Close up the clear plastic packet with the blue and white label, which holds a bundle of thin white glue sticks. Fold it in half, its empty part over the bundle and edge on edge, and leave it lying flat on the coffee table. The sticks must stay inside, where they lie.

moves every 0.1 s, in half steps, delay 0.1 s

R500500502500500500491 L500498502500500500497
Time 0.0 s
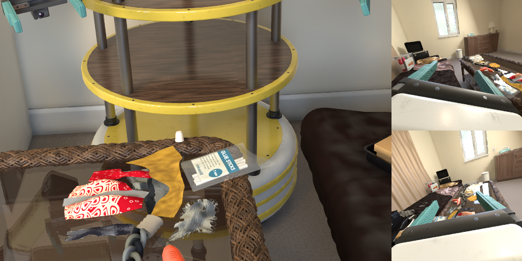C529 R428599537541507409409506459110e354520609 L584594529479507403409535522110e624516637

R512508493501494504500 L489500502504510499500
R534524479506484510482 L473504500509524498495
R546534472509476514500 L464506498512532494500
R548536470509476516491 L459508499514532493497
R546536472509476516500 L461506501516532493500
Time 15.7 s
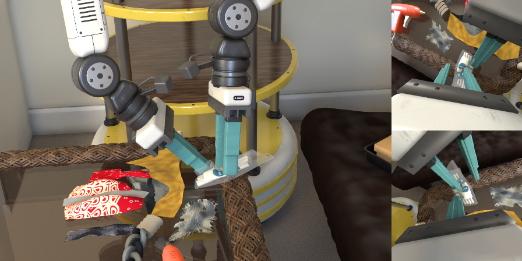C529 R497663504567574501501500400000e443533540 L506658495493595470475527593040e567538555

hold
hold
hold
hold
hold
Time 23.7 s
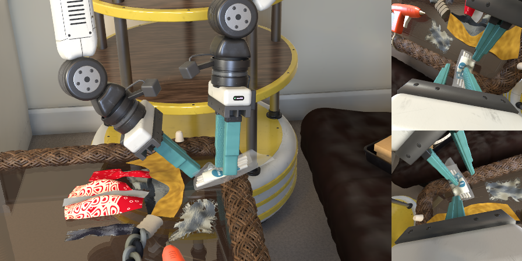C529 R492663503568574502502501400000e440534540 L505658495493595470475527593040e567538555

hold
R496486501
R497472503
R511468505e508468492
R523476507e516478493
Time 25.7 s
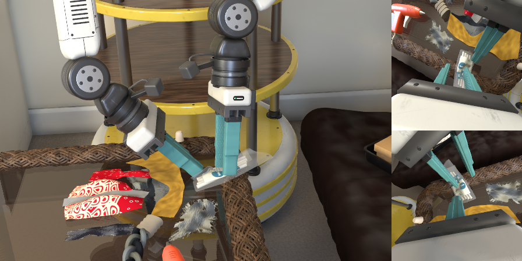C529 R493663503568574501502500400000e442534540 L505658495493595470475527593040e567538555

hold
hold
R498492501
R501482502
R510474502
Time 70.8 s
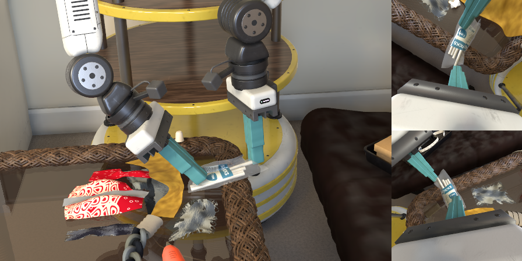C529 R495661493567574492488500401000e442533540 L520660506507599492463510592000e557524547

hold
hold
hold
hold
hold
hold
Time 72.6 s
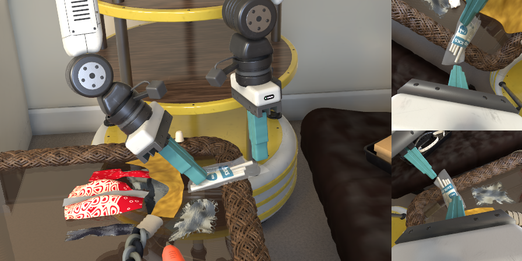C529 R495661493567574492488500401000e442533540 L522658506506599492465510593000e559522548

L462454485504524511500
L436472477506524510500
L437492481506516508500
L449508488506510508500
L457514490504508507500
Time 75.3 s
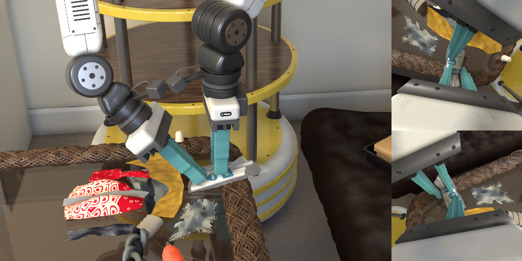C529 R495661493567574492488500401000e442533540 L503660500496600500487500599026e550531546

hold
L500498502500500500497
hold
L501498502500500500497
hold
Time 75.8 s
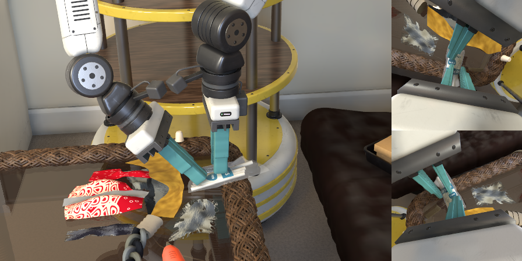C529 R495661493567574492488500401000e442533540 L503660500496600500487499599017e550531546

L500498500498500500497
hold
L500498502500500500497
hold
L500498502500500500497
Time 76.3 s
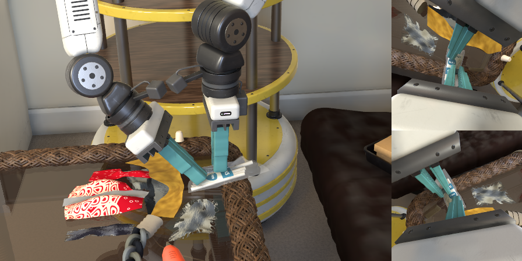C529 R495661493567574492488500401000e442533540 L503659500496600500487500599011e550531546

hold
L500498502500500500497
hold
hold
hold
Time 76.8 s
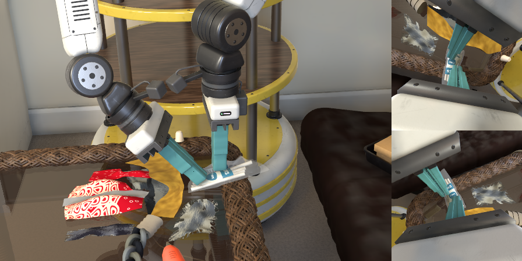C529 R495661493567574492488500401000e442533540 L503659500496600500487500599002e550531546

hold
L500498500500500500506
hold
hold
hold
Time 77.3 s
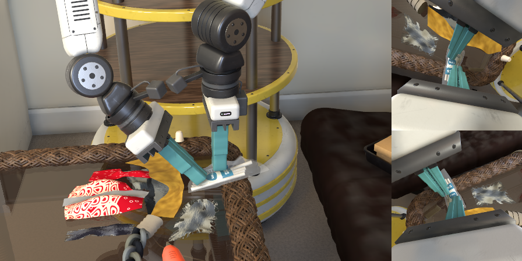C529 R495661493567574492488500401000e442533540 L503659500496600500487500599002e550531546

hold
hold
hold
hold
L501496496504500501500
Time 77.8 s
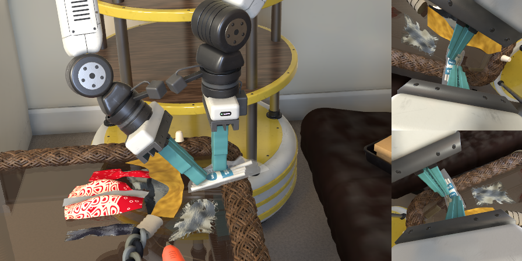C529 R495661493567574492488500401000e442533540 L503659500496600500487500599002e550531546

L502492490510500500500
L503492486514500501500
L501494488514500501500
L501500488512500503500
L503502488508500502500
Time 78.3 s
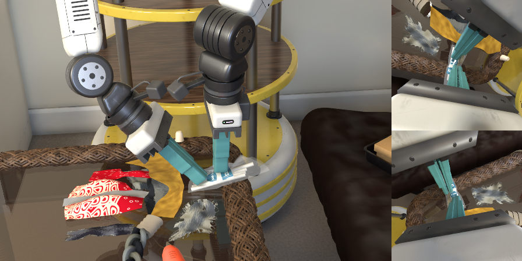C529 R495661493567574492488500401000e442533540 L503658496495599512487488598002e545537547

hold
L500498500500500500500
hold
hold
hold
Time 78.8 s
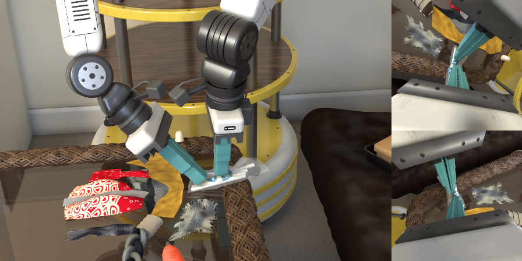C529 R495661493567574492488500401000e442533540 L503659496495599513487486598002e544539547

L500502502495500497500
L500504502488500491500
L500504502489500493500
L500504500495500497500
L502506500
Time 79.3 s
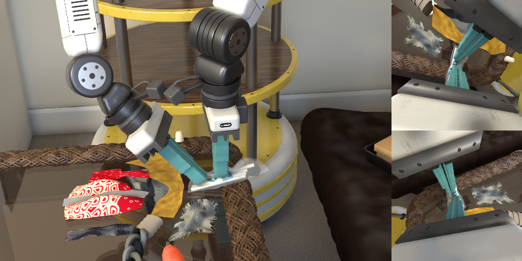C529 R495661493567574492488500401000e442533540 L503660496499600507487493599002e544536546

L500506502
L500506502
R500498502 L501498502
hold
hold
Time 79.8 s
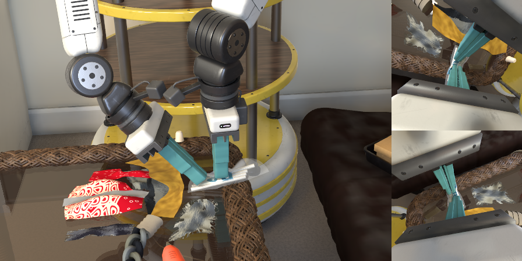C529 R495661493567574492488500401000e442533540 L503660495499600507487493599002e544536546

hold
hold
hold
hold
L500500502
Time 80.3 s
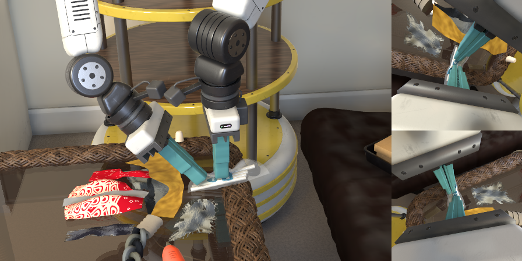C529 R495661493567574492488500401000e442533540 L503660496499600507487493599002e544536546

L500502502
R496492499
R486486497
R457480492
R434478499
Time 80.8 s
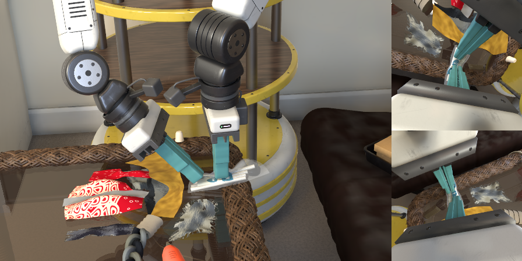C529 R490659492566574492488500401000e439531540 L503660496499600507487493599002e544536546

R453468536
R484464570
R500474553
hold
R503498505
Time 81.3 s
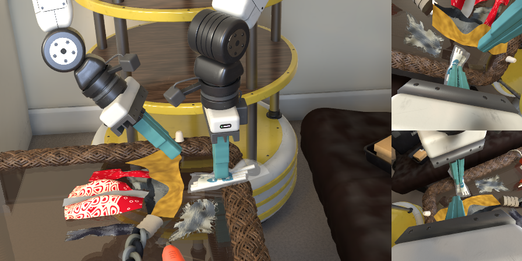C529 R484652502566574492488500401000e429520539 L503660496499600507486493599002e544536546

hold
hold
hold
hold
R523514505
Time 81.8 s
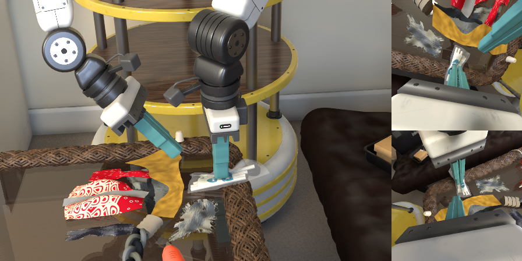C529 R484653502567574492488500401000e429520539 L503660495499600507487493599002e544536546

R543530508
R542532506 L500504502
R525526498
R514520493
R507512489
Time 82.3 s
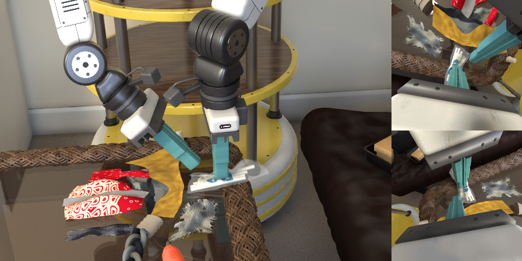C529 R492660502567574492488500401000e434527540 L503660495500600507486493599002e544536546

R503508488
R503508495
R502510499
R500510498
hold
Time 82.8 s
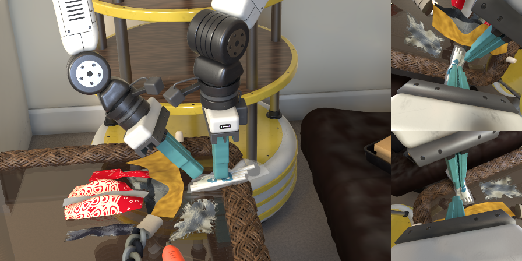C529 R493663500567574492489500401000e437532540 L503660495499600507486493599002e544536546

hold
R500500502
hold
hold
hold
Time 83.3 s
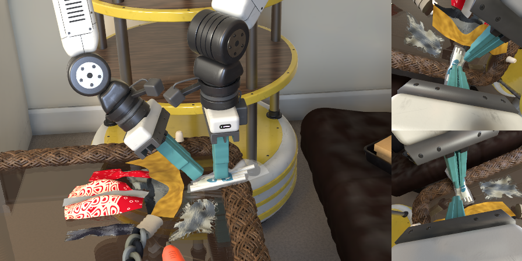C529 R493663500567574492488500401000e437532540 L503660495499600507486493599002e543536546

R500502502 L501500504500500502514
L501496504500500502524
L503482503492500500500
L505468505485502501526
L513470507481504502500
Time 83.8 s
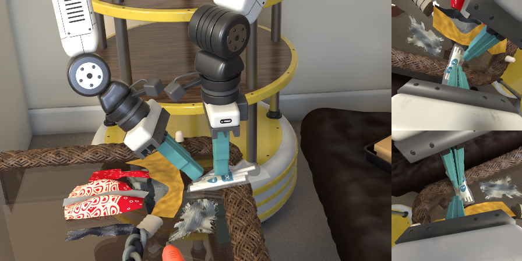C529 R493663500567574492488500401000e437533540 L504657496499600501487499599012e548530546

L516480510481506502518
L514484511483510502500
L514486511484510500500
L508490508
hold
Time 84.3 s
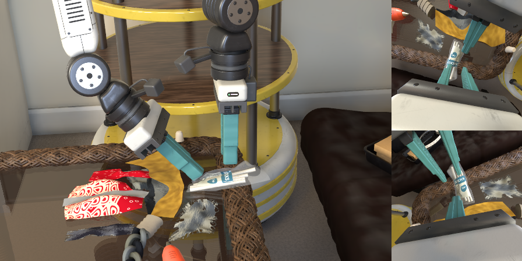C529 R493663500567574492488500401000e437533540 L507653498497599486494514599030e554520546

L500498502500500500500
hold
hold
hold
hold
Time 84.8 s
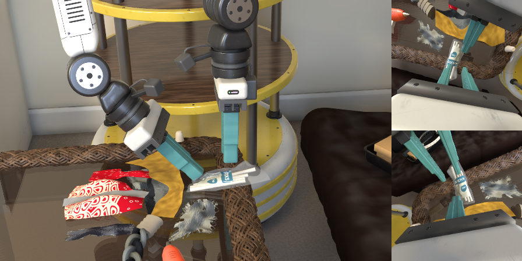C529 R493663500567574492488500401000e437533540 L507653498497599486494514599030e554520546

hold
L495508485499506494500
L491516467501512486500
L490520471508512485500
L494518480513510489500
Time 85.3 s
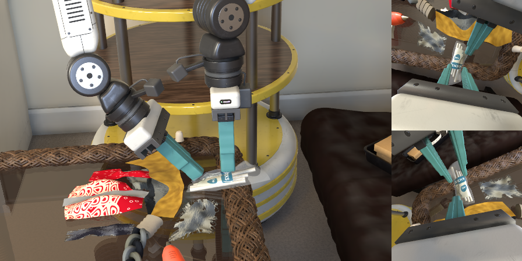C529 R493663500567574492488500401000e437533540 L506656494503599488500512599030e549523545

L498512483
L498508481502502499500
L499506485
L500504492
hold
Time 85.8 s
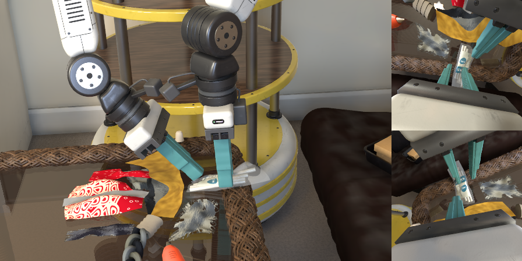C529 R493663500567574492488500401000e437532540 L505659489506600493505506600030e541532545

L502500500
hold
hold
hold
hold
L500502502
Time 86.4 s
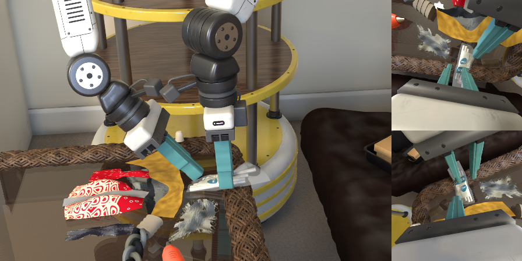C529 R493663500567574492488500401000e437533540 L506659489506600493504507600030e541532545

L500504502
L500506502
R500498502500500500500 L500498502
hold
hold
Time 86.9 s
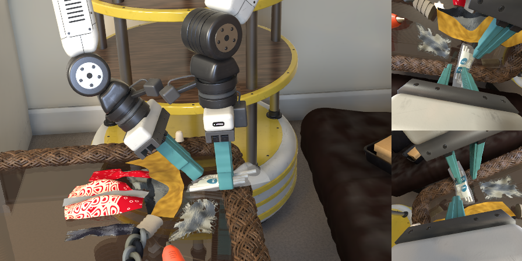C529 R493663500567574492488500401000e437533540 L505660489507600493504506600030e541532545

hold
hold
hold
R497480503
R493462504 L500500502
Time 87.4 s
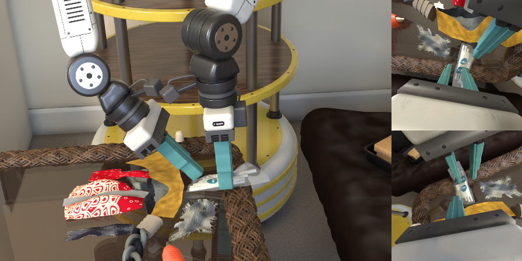C529 R493663500567574492488500401000e436531540 L505660489507600493504507600030e541532545

R475450509
R464450514 L501500502498498500500
R473468510 L503500507498492500500
L506500512498486500500
L507500514498484500500
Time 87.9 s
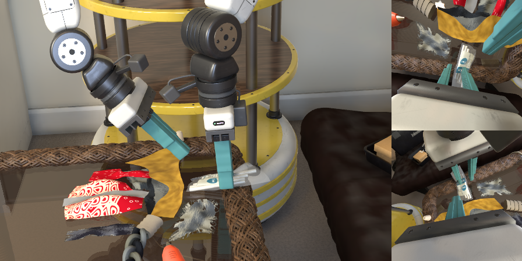C529 R487653502567574492488500401000e430521539 L506660489507599493502507600030e541532545

L509500516498482500500
L509500516498482501500
L507500516498484501500
L509500514498484500500
L507500512500484500500
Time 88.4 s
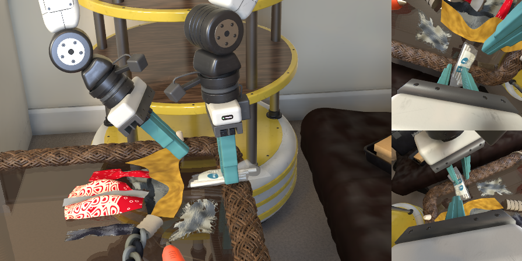C529 R487653502567574492488500401000e430521539 L507660493508599492485509599030e543529544

L504500509500490500500
hold
hold
hold
hold
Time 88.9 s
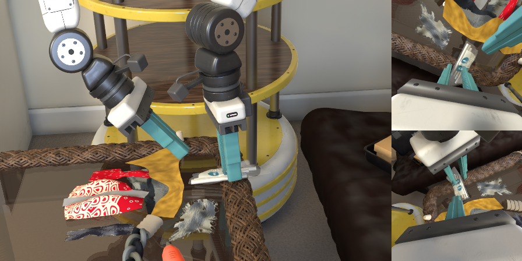C529 R487653502567574492488500401000e430521539 L508660494509599493478509597030e544528544

R529512509 L501500502
R555524513 L501502502
R545528510
R522524503
R511520498
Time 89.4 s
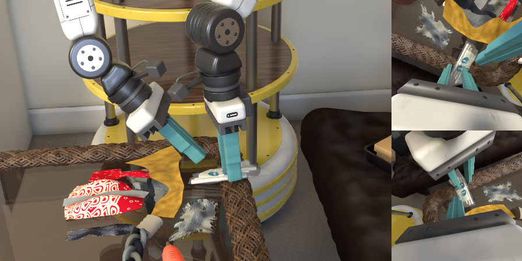C529 R495658504567574492489500401000e435527539 L508660494509599493478509597030e544528544

R505518497
R500516498
R500516502
hold
hold
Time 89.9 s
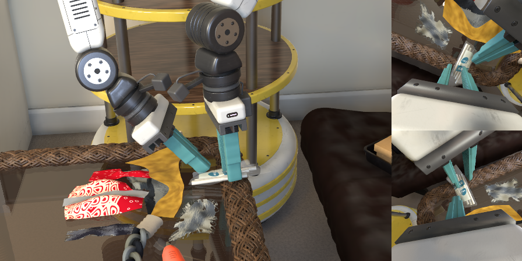C529 R497663503567574492489500401000e437531540 L508660494509599493478509597030e544528544

R500498500
hold
L502500500498500500514
L503490497493506503500
L503482495488512506516
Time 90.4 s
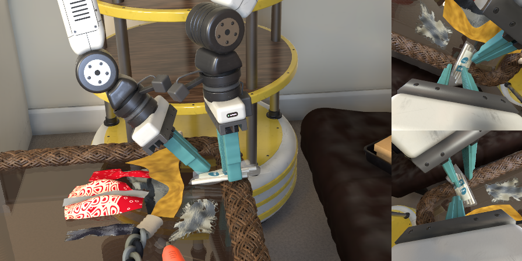C529 R497663503567574492488500401000e437532540 L508660494509599493478509597030e544528544

L503484503491508504500
L503494513
L504506509
L503514503
L502514500
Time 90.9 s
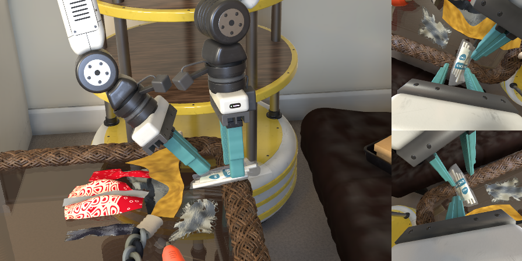C529 R497663503567574492488500401000e436532540 L509658495506599487483514598046e547524544

L500510498
L500506500
L500502502
hold
hold
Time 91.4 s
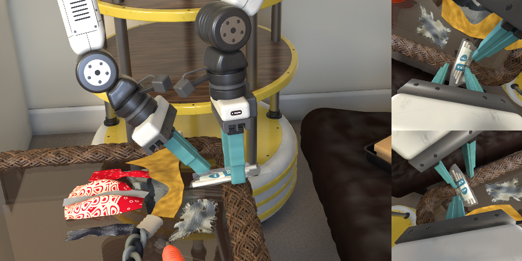C529 R497663503567574492488500401000e437532540 L510661495506599487483514598046e547526545

L500484508
R500496502 L501468513498500500506
R497478503 L504454517487502505500
R491456504500500500510 L507448524475504509510e542436506
R478446505 L508458528478502507500e545460510
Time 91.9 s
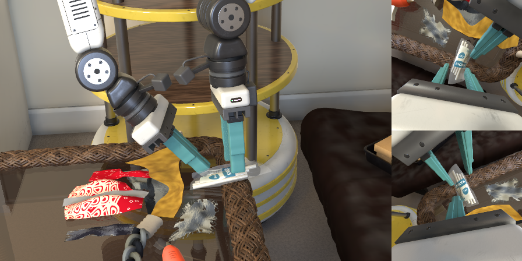C529 R496661503567574492488500401000e436530540 L510655497504598482483518597046e549518544

R464448506500500500530 L504476526485502505514e539486511
R452462501 L503482521487502503500
R449476496 L504482519487500503500
R468488497 L501488513491500502500
hold
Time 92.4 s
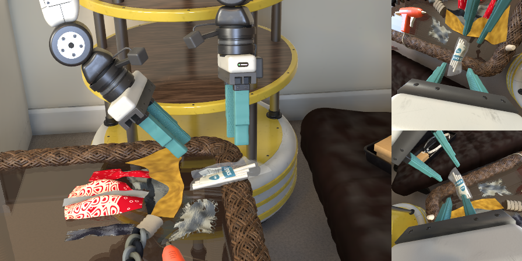C529 R486650503567574492488500401030e428518539 L511647503499594466484533593060e561513548

hold
hold
R484478507500506502517 L502476519494500499507
R468458513501510504533 L502452535490500498513
R464450514501512506500 L503444542488500497500
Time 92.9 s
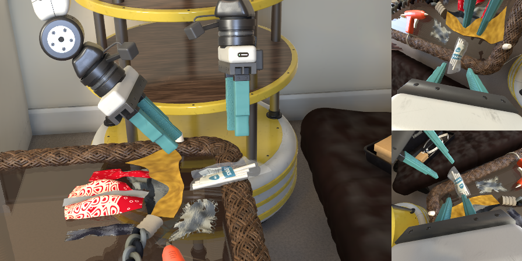C529 R482647504566575490485500401030e426515540 L511643506499593462484537592060e564512549

R464452514501512506540 L503446540488500497520
R464452514501512506540e477444509 L503446542488500499500
R466456513501510504538e483448510 L504448538488500499500
R480472508501506502500e490472506 L503468523
Re500494500
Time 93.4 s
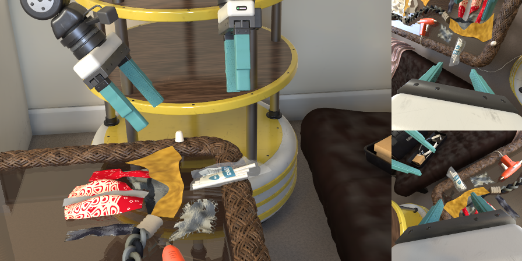C529 R473634507560578484475499403081e416499543 L512628517500588453485547587080e572505552

R501500502 L500500502
hold
hold
hold
L500500502
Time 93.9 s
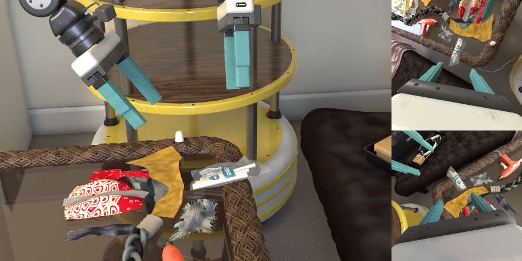C529 R472634507560578484475500403081e415498543 L512628517501588453485547587080e572504553

hold
L500500502
hold
hold
hold
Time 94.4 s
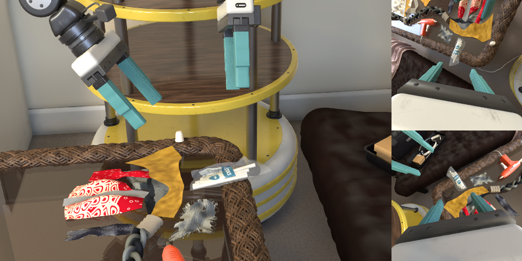C529 R473634507560578484475500403081e415498543 L512628517501588453485547587080e572505552

done
